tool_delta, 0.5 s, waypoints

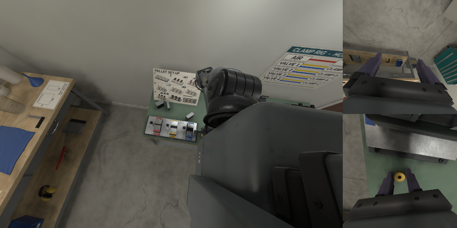R 270 982 185, 0 100 0, -18 0 98, 35. L -247 693 -442, -39 91 -15, -3 -18 -98, 94. Base. Head -80 69. Camera 997, 0 93 36, 100 0 0

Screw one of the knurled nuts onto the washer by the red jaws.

R500500490500500500465 B500500500
